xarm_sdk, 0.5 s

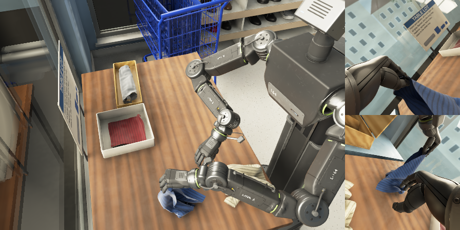R 431 -13 933, 16 5 -99, 93 32 17, 42, tips 12 12 104, 18 67 106, 3 67 105, -11 67 102, -24 69 92. L 638 44 1027, 42 -27 -87, -73 47 -50, 0, tips 14 -30 105, 19 -40 105, 4 -39 106, -11 -39 102, -23 -40 92. Base. Camera 791 508 1906, -26 -62 -74, -91 42 -3
right.set_servo_cartesian([431.5, -13.2, 932.6, 170.4, 0.0, 109.1])
right.set_gripper_position(442)
right.move_thumb(12.3, 12.2, 104.2)
right.move_index(18.1, 66.7, 105.5)
right.move_middle(3.3, 66.8, 105.3)
right.move_ring(-10.9, 66.6, 102.4)
right.move_little(-23.5, 68.7, 92.0)
left.set_servo_cartesian([638.0, 44.4, 1026.8, -150.0, 0.1, -122.5])
left.set_gripper_position(0)
left.move_thumb(13.9, -30.3, 105.4)
left.move_index(19.4, -40.1, 104.8)
left.move_middle(4.1, -39.5, 106.2)
left.move_ring(-10.7, -38.6, 101.7)
left.move_little(-22.7, -40.3, 92.2)
base.move(0.0, 0.0, 0.0)

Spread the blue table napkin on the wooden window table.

right.set_servo_cartesian([465.2, 21.6, 889.6, 173.4, -0.3, 108.2])
right.set_gripper_position(444)
right.move_thumb(12.5, 12.8, 104.2)
right.move_index(18.1, 66.9, 105.5)
right.move_middle(3.3, 66.9, 105.3)
right.move_ring(-10.9, 66.8, 102.4)
right.move_little(-23.4, 68.1, 91.9)
left.set_servo_cartesian([644.4, 43.9, 1018.5, -149.9, 0.1, -122.4])
left.move_thumb(14.4, -52.8, 96.2)
left.move_index(16.5, -29.2, 100.2)
left.move_middle(4.4, -32.0, 101.6)
left.move_ring(-10.7, -38.5, 101.6)
left.move_little(-22.6, -40.2, 92.2)
base.move(0.0, 0.1, 0.0)
